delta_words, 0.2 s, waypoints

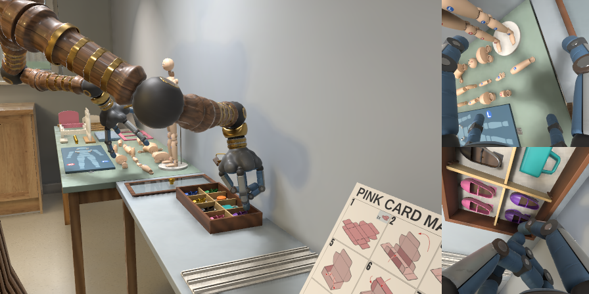R 78 436 1190, 15 97 -18, 99 -16 -6, 0, tips 0 36 114, 20 0 179, 1 -8 138, 10 -1 159. L -385 320 1734, 38 78 49, 70 10 -70, 195, tips 0 110 179, 110 0 179, 0 -110 179, -110 0 179. Base. Camera 500, 0 21 98, 100 0 0

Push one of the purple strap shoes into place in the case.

R left 3 down 3 away 15 tipnear 10 ccw 16 tipleft 3t500499508i500501501m499492490r511502488 L right 0 B500500500
